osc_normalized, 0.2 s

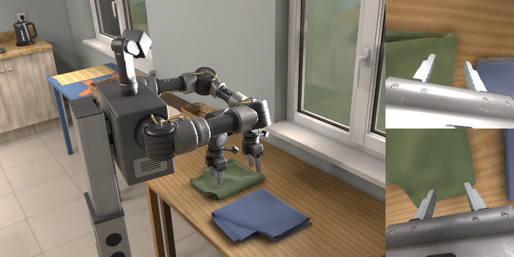R 381 25 845, -1 8 -100, 0 -100 -8, 58. L 573 19 846, 5 -11 -99, -1 -99 11, 58. Base. Camera -260 -1410 1836, 32 84 -43, 92 -39 -8

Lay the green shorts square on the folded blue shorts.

[0.025, -0.103, -0.025, 0.054, 0.010, 0.110, -0.05, 0.027, -0.020, -0.031, 0.180, -0.047, 0.109, -0.05, 0.000, 0.000, 0.000]
